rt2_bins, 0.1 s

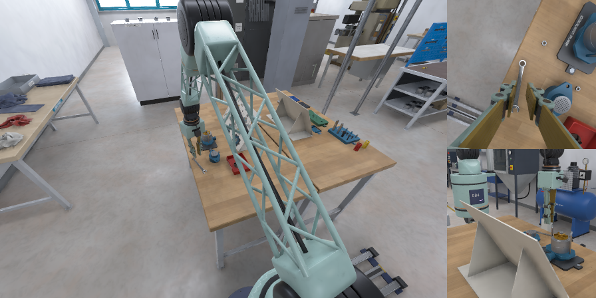R 886 71 99, 1 -1 -100, 32 -95 1, 24. Camera 58 182 858, 70 -25 -66, -34 -94 0

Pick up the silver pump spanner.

0 127 128 119 128 128 127 221
